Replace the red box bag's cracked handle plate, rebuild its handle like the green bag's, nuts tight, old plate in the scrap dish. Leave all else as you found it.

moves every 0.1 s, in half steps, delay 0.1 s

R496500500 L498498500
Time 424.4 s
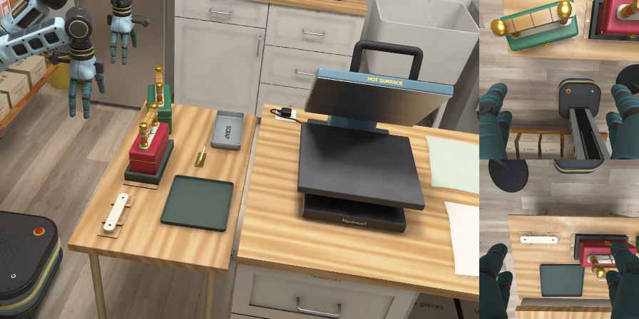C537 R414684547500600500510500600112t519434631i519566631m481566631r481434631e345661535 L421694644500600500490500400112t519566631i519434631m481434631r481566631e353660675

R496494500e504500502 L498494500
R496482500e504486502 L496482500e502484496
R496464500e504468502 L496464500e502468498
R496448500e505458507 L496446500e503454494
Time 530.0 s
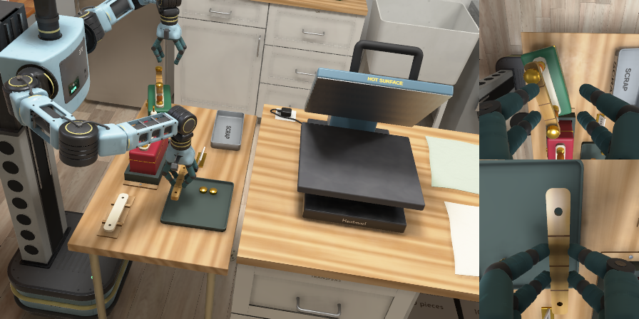C537 R478749547499600501401499512016t519484630i519516630m481516630r481484631e420684498 L457706663500600500599500488044t519530631i519470631m481470631r481530631e416675724

R501566492
R498546500
R498530500
R498516500
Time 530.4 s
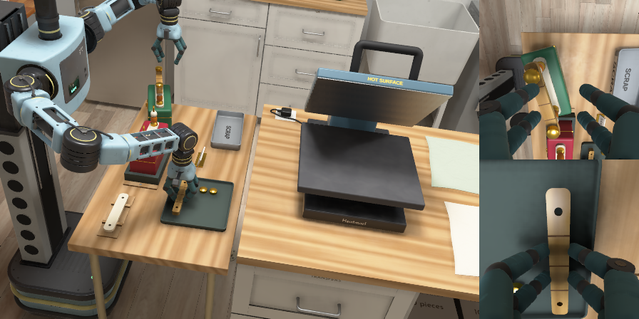C537 R479763544499600500401499512016t519484630i519516630m481516630r481484631e420689499 L457706663500600500599500488044t519530631i519470631m481470631r481530631e416675724

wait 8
Rt500505498i500491497m500491496r500509496
Rt500499500i500501500m500499500r500501500
Rt500498500i500502500m500502500r500498500
Rt500496500i500504500m500504500r500496500
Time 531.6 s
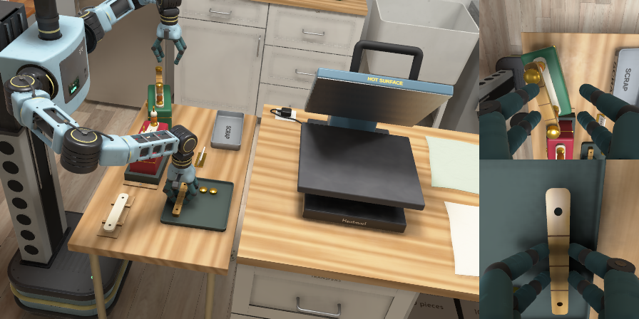C537 R479764544500600500401500512018t519483630i519517631m481517630r481483631e420690499 L457706663500600500599500488044t519530631i519470631m481470631r481530631e416675724

Rt500494500i500506500m500506500r500493500
Ri500506500m500506500
hold
hold
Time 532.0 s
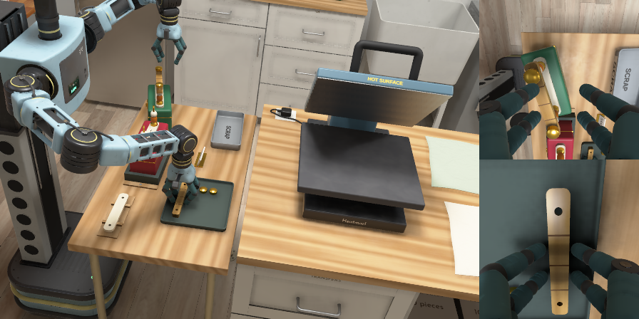C537 R479764544500600500401500512029t519477630i519522631m481522631r481477631e420690499 L457706663500600500599500488044t519530631i519470631m481470631r481530631e416675724

R500494502
R498484502
R498464500500498498500
R496440500500496498500e497470494
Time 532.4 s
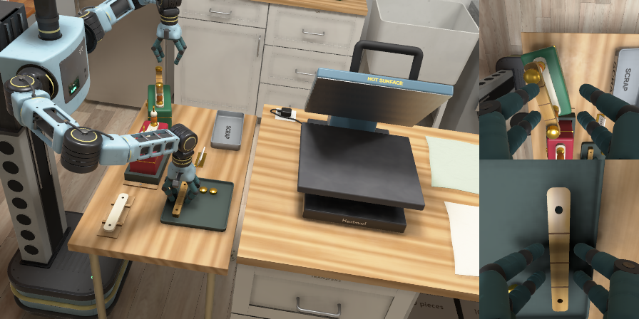C537 R479763544500600500401500512032t519476630i519524631m481525631r481476631e420689499 L457706663500600500599500488044t519530631i519470631m481470631r481530631e416675724

R489420505500488500500
R478406516500472500500
R468404523500458500500
R461408529500446502500
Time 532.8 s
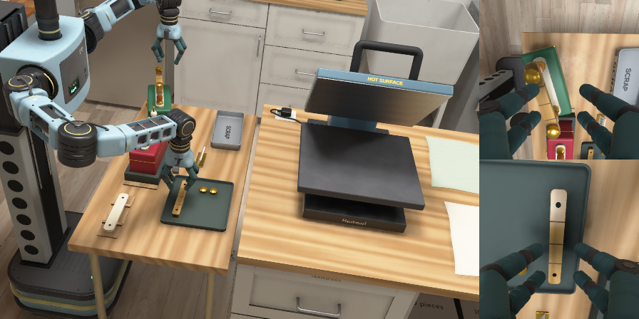C537 R477749546501600500400501502032t519476630i519524631m481525631r481476631e419684497 L457706663500600500599500488044t519530631i519470631m481470631r481530631e416675724

R459414530500442502500
R457416530500440502500
R457418528500440502500
R457418528500440500500
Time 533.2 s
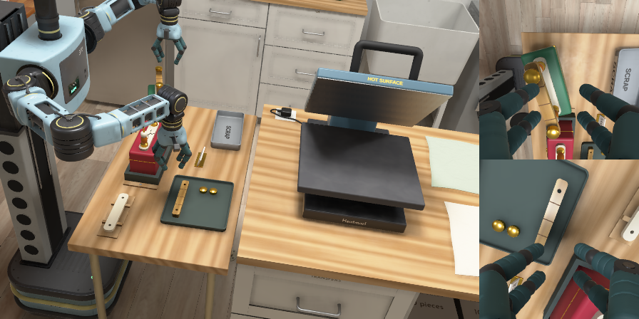C537 R470734551501600500405501468032t519476630i519524631m481525631r481476631e417678496 L457706663500600500599500488044t519530631i519470631m481470631r481530631e416675724

R457418528500440500500
R457418528500440502500
R457424530500440502500
R455434534500440502500e501468508
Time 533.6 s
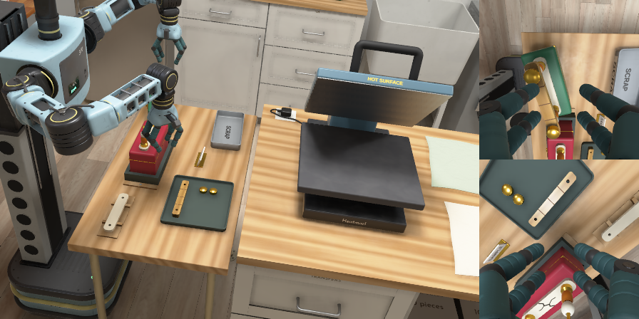C537 R463720556501600500423500437032t519476630i519524631m481525631r481476631e416673496 L457706663500600500599500488044t519530631i519470631m481470631r481530631e416675724

R448448537500440500500e503474510
R444462543500440500500
R437478548500442502500
R435488552500442502500
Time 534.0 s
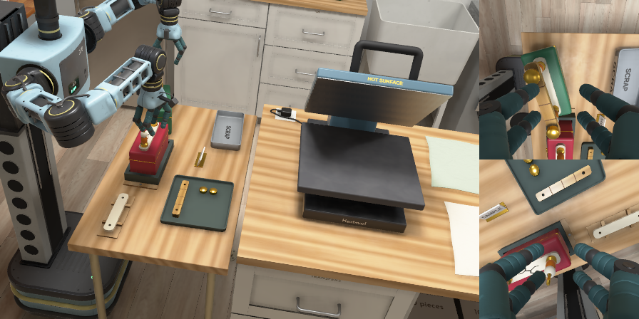C537 R454711563501600500450500413032t519476630i519524631m481525631r481476631e416669497 L457706663500600500599500488044t519530631i519470631m481470631r481530631e416675724

R437500550500446502500
R443508547502452502500
R459524534502464502500
R474546520502478500500
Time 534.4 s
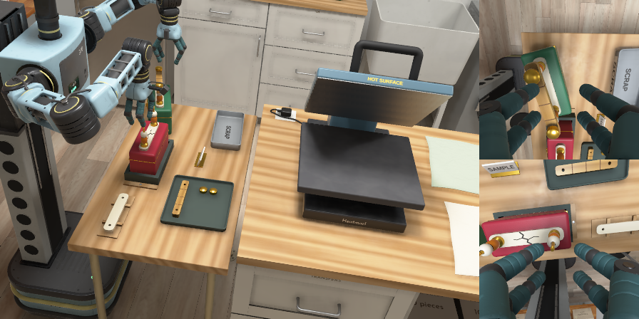C537 R445711571500600499477499403032t519476630i519524631m481525631r481476631e419668500 L457706663500600500599500488044t519530631i519470631m481470631r481530631e416675724

R487560509
R494562501
R496554500
R496542500
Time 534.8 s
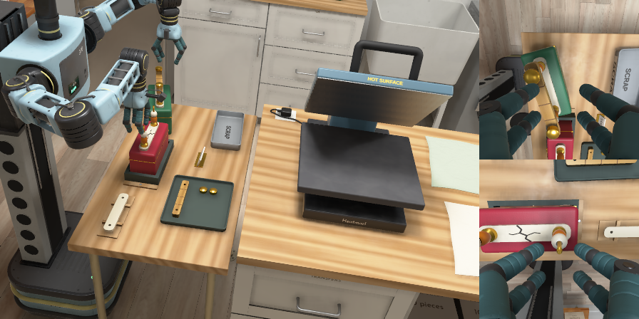C537 R442720574500600500487500401032t519476630i519524631m481525631r481476631e420672501 L457706663500600500599500488044t519530631i519470631m481470631r481530631e416675724

R498526498500500500500
R498512498
hold
hold
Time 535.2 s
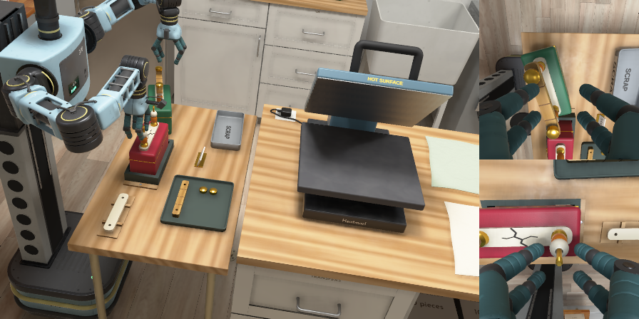C537 R442726573500600500487500401032t519476630i519524631m481525631r481476631e421674500 L457706663500600500599500488044t519530631i519470631m481470631r481530631e416675724

R498500500
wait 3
R500500498t500504500i500495500m500495500r500506500
Rt500501500i500499500m500499500r500502500
Rt500503500i500494499m500494499r500507499
Rt500503500i500496500m500496500r500505500
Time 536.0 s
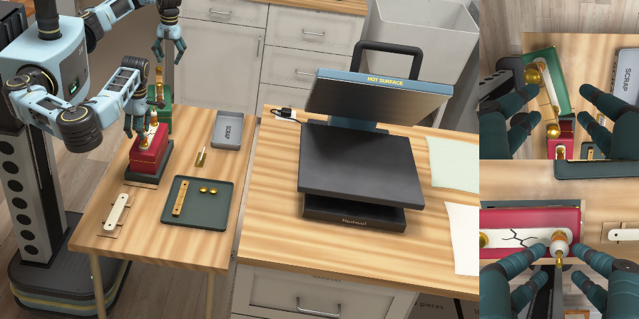C537 R442726573500600500487500401028t519478630i519522631m481522631r481478631e421675500 L457706663500600500599500488044t519530631i519470631m481470631r481530631e416675724

hold
Rt500503501i500497501m500497501r500504501
Rt500503501i500496501m500496501
Rt500504500m500496500r500502500
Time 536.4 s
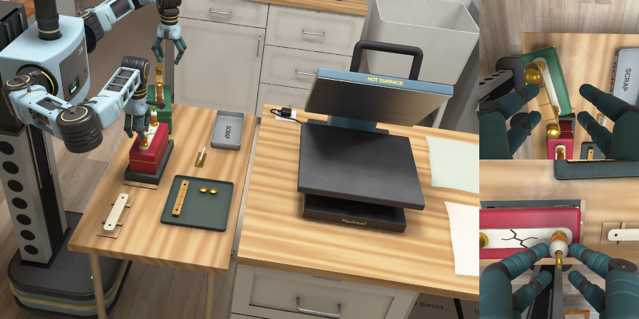C537 R442726573500600500487500401020t519481631i519518631m481518631r481484631e421675500 L457706663500600500599500488044t519530631i519470631m481470631r481530631e416675724

Rt500502499i500497499m500497499r500503499
Rt500504498i500492497m500494497r500508497
R498498500t500506497i500488495m500491496r500511495e500490502
R498490500i500489496e500490502
